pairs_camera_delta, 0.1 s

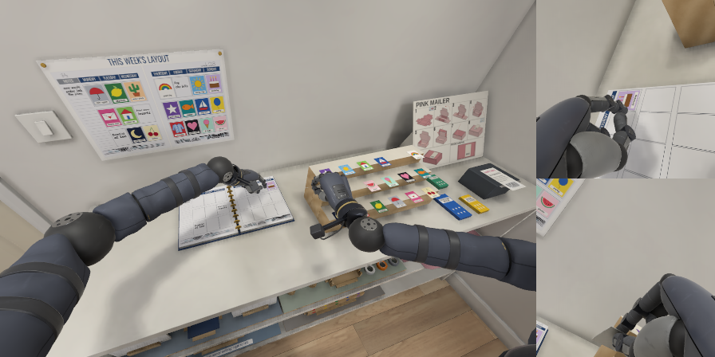R 142 24 637, -21 3 98, -13 -99 0, 0, tips 15 43 124, 16 53 125, 7 45 63, -10 43 56, -22 42 51. L -58 61 761, 2 72 69, -55 59 -60, 0, tips 33 -78 95, 29 -110 122, 6 -41 64, -10 -37 59, -22 -38 54. Base. Head -9 42. Camera 605, 0 -74 -67

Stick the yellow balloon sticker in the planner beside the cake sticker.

R: position x=-45 y=+1 z=+30 rotation rx=+0.5 ry=+0.1 rz=+1.4 thumb thumb_x=+1 thumb_y=+9 thumb_z=-3 index index_x=+2 index_y=-10 index_z=-4 middle middle_x=+0 middle_y=-1 middle_z=+0 ring ring_x=+0 ring_y=+1 ring_z=+0 little little_x=+0 little_y=+0 little_z=+0 | L: position x=+0 y=+0 z=+0 thumb thumb_x=+0 thumb_y=+0 thumb_z=+0 index index_x=+0 index_y=+0 index_z=+0 middle middle_x=+0 middle_y=+0 middle_z=+0 ring ring_x=+0 ring_y=+0 ring_z=+0 little little_x=+0 little_y=+0 little_z=+1 | base forward=+0 left=+0 turn_left=+0.0
